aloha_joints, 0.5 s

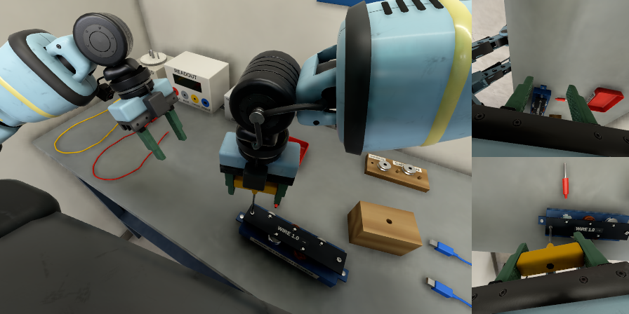R joints 139 0 -107 100 -68 71 85, 379 68 142, 0 0 -100, 13 -99 0, 75. L joints 83 61 -44 117 100 -99 -47, 419 270 156, -7 -34 -94, 98 -18 -1, 56. Torso joints 428. Base. Camera 174 27 484, 61 23 -76, 36 -93 0
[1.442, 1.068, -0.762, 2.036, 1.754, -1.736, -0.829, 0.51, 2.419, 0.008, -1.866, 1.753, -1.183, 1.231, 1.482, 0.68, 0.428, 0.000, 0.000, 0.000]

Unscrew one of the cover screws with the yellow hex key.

[1.435, 1.068, -0.765, 2.033, 1.750, -1.732, -0.834, 0.51, 2.290, 0.037, -1.762, 1.752, -1.298, 1.343, 0.327, 0.58, 0.430, 0.000, 0.000, 0.000]
